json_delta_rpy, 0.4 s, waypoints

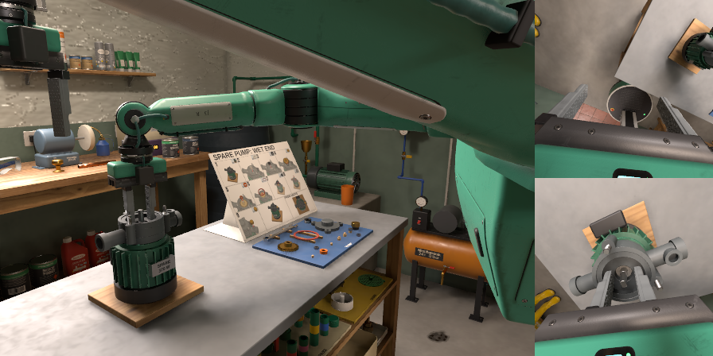R 754 -129 1012, 0 1 -100, -49 -87 -1, 33. L 657 194 1225, 0 0 -100, 0 -100 0, 110. Base. Camera 229 518 1265, 33 -92 -21, -94 -34 -1

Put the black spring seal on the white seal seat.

{"right": {"position": {"x": -0.8, "y": -1.5, "z": 29.1}, "rotation": {"roll": 0.0, "pitch": -0.1, "yaw": 0.0}}, "left": {"position": {"x": -0.2, "y": -0.1, "z": 0.1}, "rotation": {"roll": 0.1, "pitch": -0.1, "yaw": 0.0}}}
